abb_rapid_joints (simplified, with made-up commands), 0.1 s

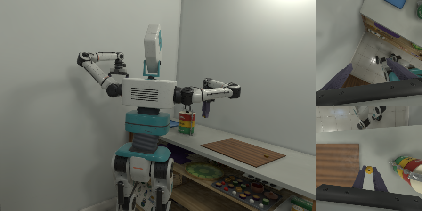R joints 109 69 -98 107 -80 98 -94, 419 -354 206, -1 0 -100, 74 67 -1, 26. L joints -1 126 26 110 133 -96 32, 331 341 363, 0 0 -100, 0 -100 0, 128. Torso joints 400. Base. Camera -1365 -388 527, 96 22 -15, 23 -97 6
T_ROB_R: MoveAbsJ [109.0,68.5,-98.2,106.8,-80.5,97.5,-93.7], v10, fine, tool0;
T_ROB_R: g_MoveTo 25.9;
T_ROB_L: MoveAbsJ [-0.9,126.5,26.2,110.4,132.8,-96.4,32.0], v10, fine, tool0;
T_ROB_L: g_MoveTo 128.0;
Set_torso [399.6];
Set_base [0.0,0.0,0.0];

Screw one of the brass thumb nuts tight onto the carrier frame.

T_ROB_R: MoveAbsJ [110.2,60.0,-97.4,100.0,-78.3,98.1,-97.9], v400, fine, tool0;
T_ROB_R: g_MoveTo 0.0;
T_ROB_L: MoveAbsJ [-0.9,126.5,26.2,110.3,132.9,-96.5,31.9], v10, fine, tool0;
